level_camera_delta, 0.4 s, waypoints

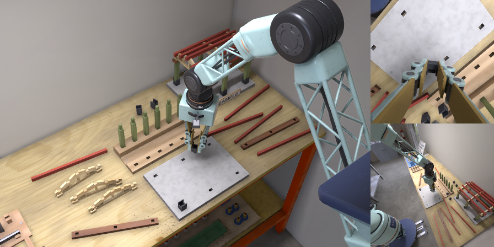R 72 1282 1029, -1 100 1, -96 -1 26, 21. Base. Camera 1379, 2 75 66, 100 -3 0

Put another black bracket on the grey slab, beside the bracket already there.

R544504403498556499479 B500500500
